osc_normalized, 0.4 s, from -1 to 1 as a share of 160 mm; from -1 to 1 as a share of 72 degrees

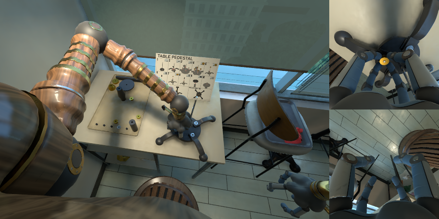R 304 -500 933, 0 0 -100, 0 100 0, 80, tips 0 -50 179, 50 0 179, 0 50 179, -50 0 179. L 474 48 927, 7 -7 -99, 93 37 4, 29, tips 0 24 178, 23 0 179, 0 -24 179, -24 0 179. Base. Camera 102 19 1701, 52 17 -84, 31 -95 0

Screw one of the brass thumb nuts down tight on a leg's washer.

[0.000, 0.002, 0.001, 0.000, 0.000, 0.000, 0.19, 0.000, 0.000, 0.000, 0.000, 0.000, 0.000, 0.000, 0.000, 0.000, 0.000, 0.000, 0.000, 0.000, 0.001, 0.000, 0.023, -0.026, -0.305, 0.83, 0.000, -0.027, -0.012, -0.040, 0.004, -0.022, 0.003, 0.045, -0.024, 0.048, -0.003, -0.022, 0.000, 0.000, 0.000]
